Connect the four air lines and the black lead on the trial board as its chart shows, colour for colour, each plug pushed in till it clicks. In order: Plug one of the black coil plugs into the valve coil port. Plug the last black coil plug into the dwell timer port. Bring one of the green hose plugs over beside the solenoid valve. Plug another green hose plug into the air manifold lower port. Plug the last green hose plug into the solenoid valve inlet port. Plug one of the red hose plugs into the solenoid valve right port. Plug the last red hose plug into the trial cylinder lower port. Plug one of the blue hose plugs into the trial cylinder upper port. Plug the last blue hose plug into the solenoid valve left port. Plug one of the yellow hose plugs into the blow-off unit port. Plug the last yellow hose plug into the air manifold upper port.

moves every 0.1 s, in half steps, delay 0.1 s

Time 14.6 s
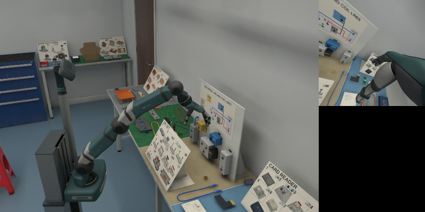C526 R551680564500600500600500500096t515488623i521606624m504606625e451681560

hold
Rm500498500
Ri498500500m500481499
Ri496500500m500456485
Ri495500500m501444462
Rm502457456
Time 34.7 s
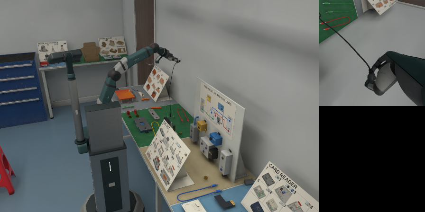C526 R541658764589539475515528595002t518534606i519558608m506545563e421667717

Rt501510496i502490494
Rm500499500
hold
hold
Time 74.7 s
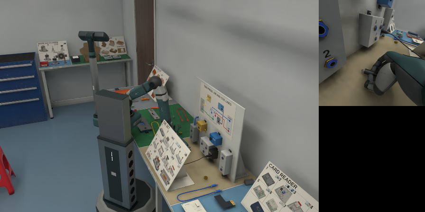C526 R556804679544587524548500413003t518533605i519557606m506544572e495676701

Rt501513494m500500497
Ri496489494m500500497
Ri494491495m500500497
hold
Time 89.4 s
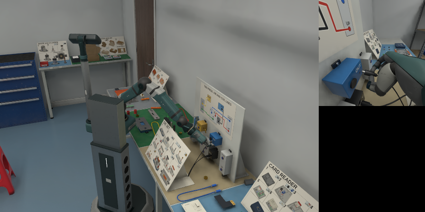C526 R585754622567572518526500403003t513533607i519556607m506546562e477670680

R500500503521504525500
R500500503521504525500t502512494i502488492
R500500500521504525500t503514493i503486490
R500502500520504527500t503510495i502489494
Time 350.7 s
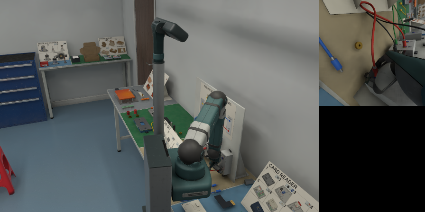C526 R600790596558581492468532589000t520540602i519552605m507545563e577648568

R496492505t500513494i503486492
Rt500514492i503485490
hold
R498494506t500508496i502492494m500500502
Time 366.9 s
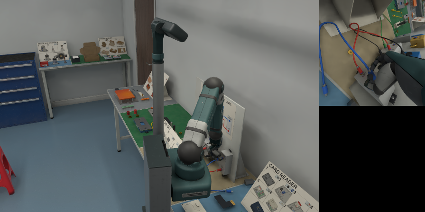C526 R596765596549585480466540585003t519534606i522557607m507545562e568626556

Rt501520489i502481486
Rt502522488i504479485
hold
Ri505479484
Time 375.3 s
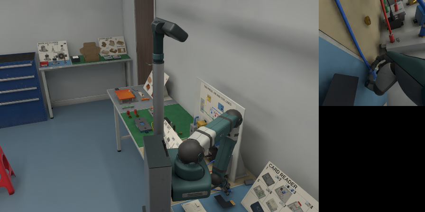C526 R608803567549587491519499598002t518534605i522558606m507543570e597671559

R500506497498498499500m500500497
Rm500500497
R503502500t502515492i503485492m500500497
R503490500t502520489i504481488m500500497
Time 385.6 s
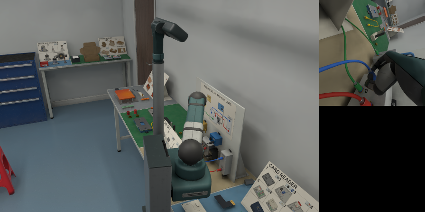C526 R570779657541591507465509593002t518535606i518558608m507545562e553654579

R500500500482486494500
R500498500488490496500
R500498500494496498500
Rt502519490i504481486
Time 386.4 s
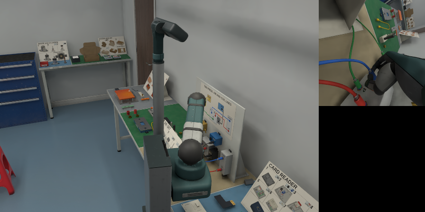C526 R570779657545589500456522587002t518534607i519557608m507545562e552655579

Rm499500500
Rm500500501
hold
hold
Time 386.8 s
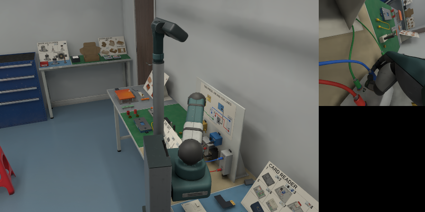C526 R570779657545589500456522587003t518533607i519557608m507546562e552655579

hold
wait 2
R500500497500504503500
R500500497499508504500
R501500498498510506500
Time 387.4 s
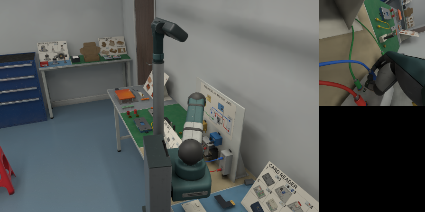C526 R570779657544590499458521588003t518533607i519557608m507546562e552655579

R501500498500512507500
R503500500501510506500
R503498500499506504500
R503498500499504502500
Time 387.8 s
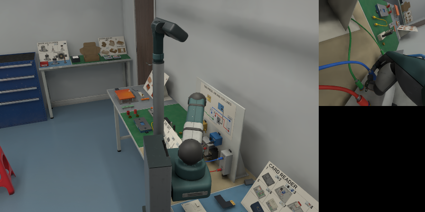C526 R570779656540592496464520591003t518533607i519557608m507546562e553656579

R503500502
R506500502
R506500502498500499500
R504500501
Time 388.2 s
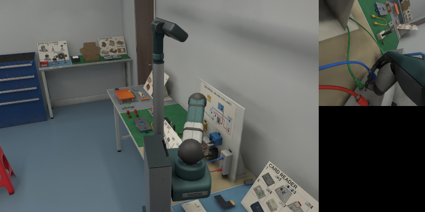C526 R571779657539592495464521591003t518533607i519557608m507546562e553656579

R506500502
Rt501513494i503487492
Rt501515493i503486490
Rt502517491i504484488
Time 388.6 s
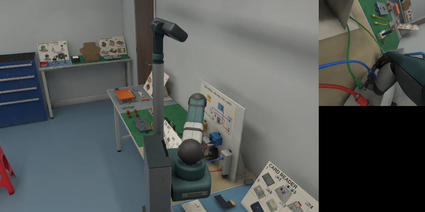C526 R572779657540592495464521591003t518533606i518557608m507546562e554656579

Rt502519490i504482487
R502498501t503522487i505480484
R503498502
Rt502522488
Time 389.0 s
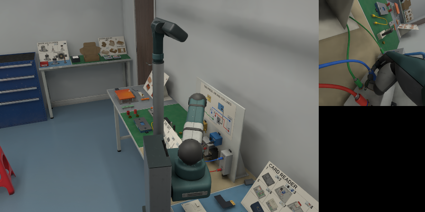C526 R572779657540592495464521591002t518534606i519557607m507546562e554656579

R506498502i505479484
R508496503500502500500
R508496503
R506498502
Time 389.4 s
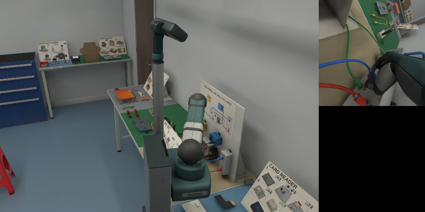C526 R573779657540592494465521591002t518535606i519558608m507546562e554657579

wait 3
R506498502
R509498501500502500500
R510498503
R512498504
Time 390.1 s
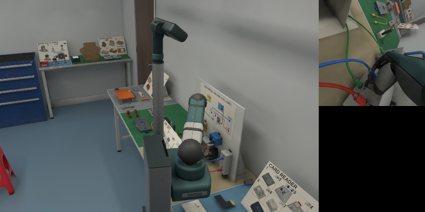C526 R573779657540592494465521591002t518535606i519558608m507546562e554657579

R514498505
R512496507
R514496508502502501500
R514496508502504501500
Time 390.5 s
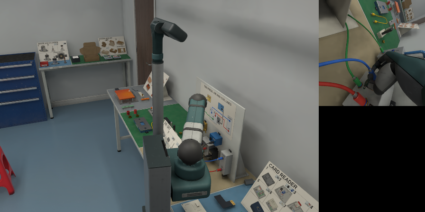C526 R573779658540591494465522591002t519535605i519558608m507546562e554657579

R514496508t501521487i504480486
hold
R511496505
R508498503
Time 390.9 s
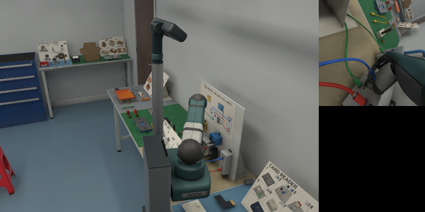C526 R574779658540592493465521591002t520535605i519558608m507546562e555657579

R507498500
R506498499500500500500
hold
hold
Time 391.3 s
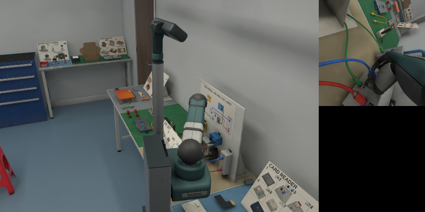C526 R574779657540592494465521591002t519536605i519558608m507546562e555657579

hold
R508498503
hold
R509498504502502501500
R511498505
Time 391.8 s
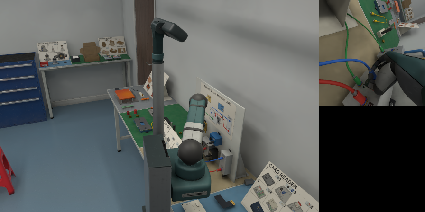C526 R574779657540592494465521591002t519536605i519558608m507546562e555657579

R512498507
R512498507500502500500
hold
R512496507
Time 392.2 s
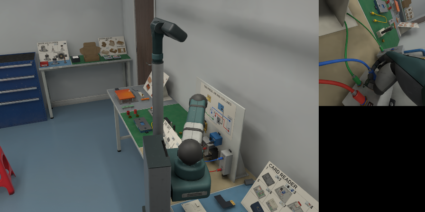C526 R575779658540591493465522591002t519536605i519558608m507546562e555658579

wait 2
R508498506
R505498504502502501500
R503498502
R502498501
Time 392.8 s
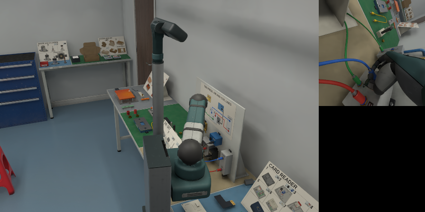C526 R575779657540592494466521591001t519536605i519558608m507546562e555657579

hold
hold
R503500500500500500500t502516491i503483489
Rt501506497i501494497
R503502500t500499500i500501500
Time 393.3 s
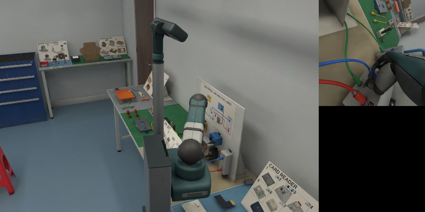C526 R574779657540592494465521591002t518535605i519559608m507546562e555657579

R500498500t500496501i500503500
R487476501t500495502i500504500
R471450499500500503500t499493501i499506499m500499505
R467428488503500502500t499496500m500499506
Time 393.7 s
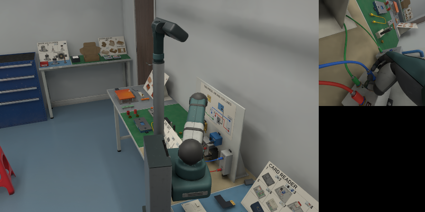C526 R572774657539592494465521591009t518530607i519563608m507545563e553653578

R470416476i499503500m500500506
R490410463506500499500i499500500m500500506
R509412450507500498500m499499505
R519418440508502496500m499499504
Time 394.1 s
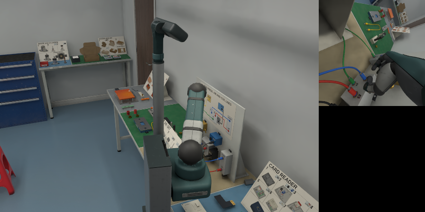C526 R569756650539592499465516592012t518528606i517566608m507544572e551634569

R523424435512502494500m500499503
R530428432514500491500
R535434429517500487500m500500501
R543438427521500485500
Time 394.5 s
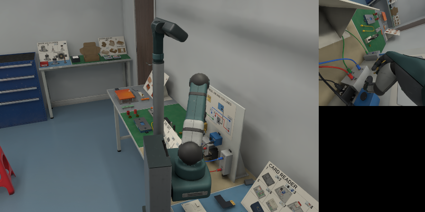C526 R574740636545589509466508594012t518528606i517566608m506543574e551618555

R549440427521500481500
R552442429520500480500
R554446433517502480500
R550454442514502481500
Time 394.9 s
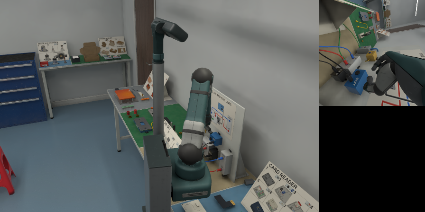C526 R585727622557579522467498594012t518528606i517566608m506543574e552608541

R540464452510502483500
R526480472505502489500
hold
hold
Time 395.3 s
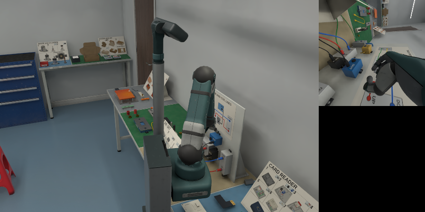C526 R590722616563573525468496594012t518528606i517566608m506543574e552605536

hold
hold
B498500497
B494500492
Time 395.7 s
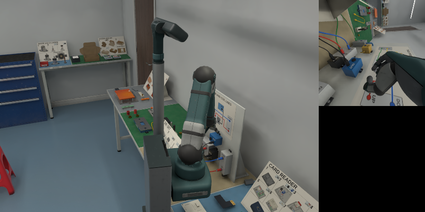C526 R590722615564573525468496595012t518528606i517566608m506543574e552605536

B489500485
B484500479
R498498499 B479500474
B475501468
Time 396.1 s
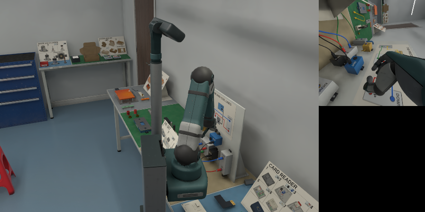C526 R591722611565573521473496596012t518528606i517566608m506543574e548605533

B471501462
R501500498 B467501457
B463502452
B459502446
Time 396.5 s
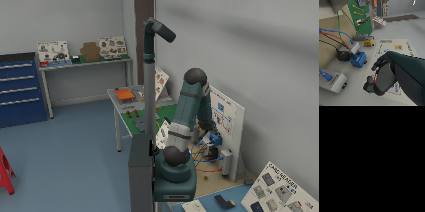C526 R591722599567573512486496599012t518528606i517566608m506543574e539605528

B455502443
B452503439
B449503434
R501498498 B446503431
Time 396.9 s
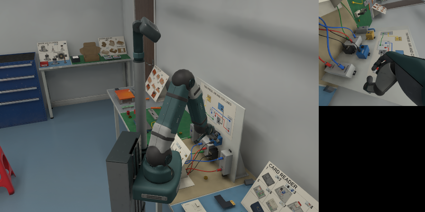C526 R588722584568573500504496600012t518528606i517566608m506543574e524605524

B443504427
B441504423
B439504423
B437505420
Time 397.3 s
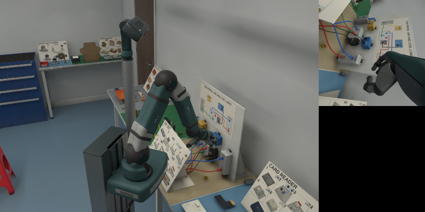C526 R581721566566573484527496596012t518528606i517566608m506543574e505605522

B435505416
B435505416
B434506415
B434506415
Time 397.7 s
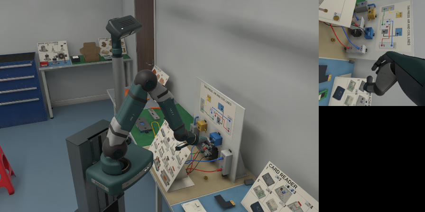C526 R568721548560573468551496586012t518528606i517566608m506543574e483605524

B433506416
B433506416
B434506417
B435505419
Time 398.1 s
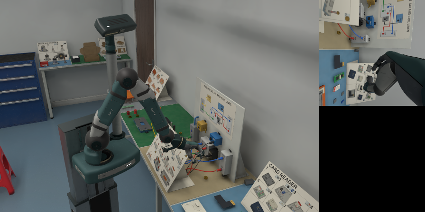C526 R551721534550573453571496570012t518528606i517566608m506543574e463605533

R501502498 B436505420
B438505420
B440505422
R501500498 B442505426
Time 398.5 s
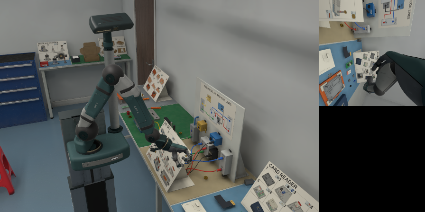C526 R532722525537573443586496551012t518528606i517566608m506543574e446605546

B445505430
B447504434
B449504437
B453504441
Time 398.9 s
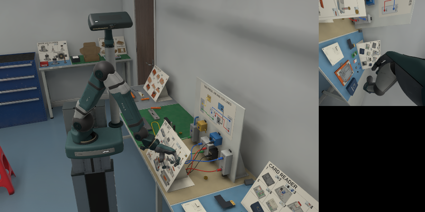C526 R514722521524573436595496532012t518528606i517566608m506543574e435605560

R500500500 B457503446
B460503453
B464502457
B468502463
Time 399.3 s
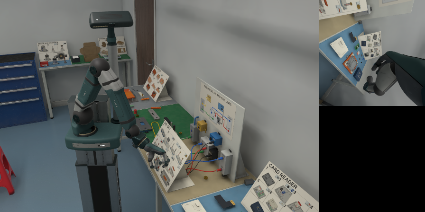C526 R501721521514573433599496516012t518528606i517566608m506543574e428605571

R501500498 B472502469
B476501475
B481501481
R500500500 B486501485
